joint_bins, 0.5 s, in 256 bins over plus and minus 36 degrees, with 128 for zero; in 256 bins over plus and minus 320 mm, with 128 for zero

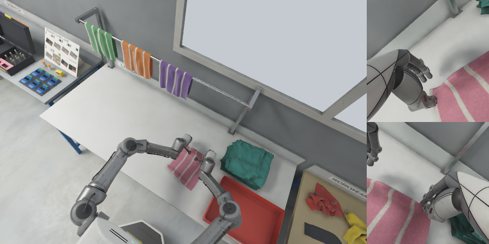R joints 82 39 -106 80 39 -39 98, 817 -119 77, 10 9 -99, 99 -1 10, 0, tips 19 52 131, 27 62 136, 5 60 134, -11 55 131. L joints 81 28 -101 69 46 -46 87, 835 65 66, 7 0 -100, -100 0 -7, 40, tips 14 -23 134, 25 -79 135, 7 -79 135, -12 -80 132. Torso joints 731. Base. Camera 165 -131 1461, 50 20 -84, 51 -85 11

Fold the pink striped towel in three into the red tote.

128 128 128 128 128 128 128 0 128 128 128 128 128 128 128 128 128 128 128 128 119 120 128 114 122 134 128 126 128 129 128 128 127 128 128 127 128 128 127 128 128 128 128 128
